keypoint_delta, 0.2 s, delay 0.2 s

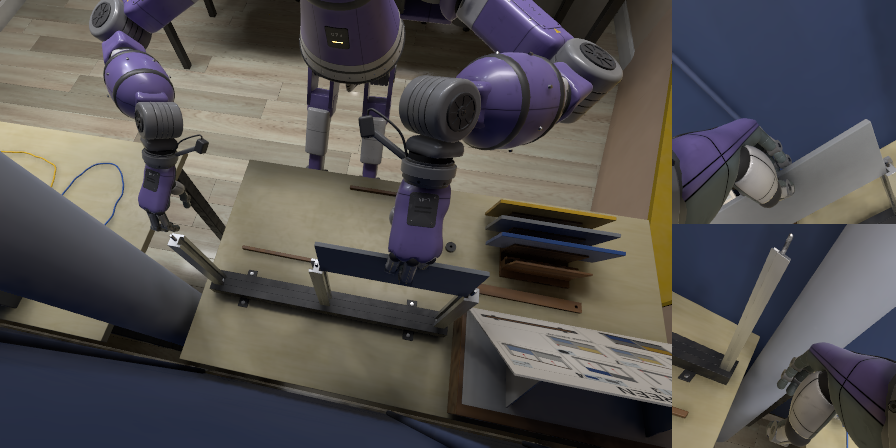R -381 745 372, 1 100 0, -40 0 -92, 42, tips 15 18 124, 23 75 126, 6 75 125, -10 40 66. L 70 523 179, -2 99 -10, 14 10 98, 3, tips 14 -39 123, 24 -55 125, 6 -57 124, -10 -38 58. Base. Camera 1657, -4 91 42, 100 4 0

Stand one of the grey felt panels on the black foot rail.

R500500500t500500500i500500500m500500500r500500500 L500536500499499495500500504t503484494i498508497m500507497r500500500 B500500500
